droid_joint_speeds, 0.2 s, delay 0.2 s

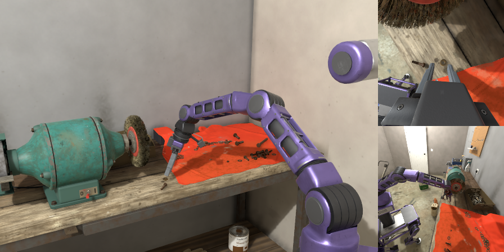R joints 53 55 28 60 -5 57 -44, 595 -381 919, 33 13 -94, 14 -99 -8, 34. Torso joints 75. Camera 110 913 1532, 28 -91 -30, -96 -29 -1

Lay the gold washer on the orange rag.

[0.00, 0.01, 0.00, -0.01, 0.00, 0.01, 0.00, 0.58, 0.000]
